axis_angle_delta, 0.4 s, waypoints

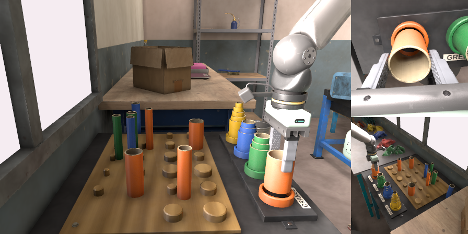R 472 189 105, 0 0 -100, 0 -100 0, 57. Base. Camera 723 696 363, -4 -95 -30, -100 4 0

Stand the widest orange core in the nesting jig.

position: 0.0 0.0 -0.6; rotation: -0.36 0.93 -0.01 0.1; gripper: 5.4
base: 0.0 0.0 0.0
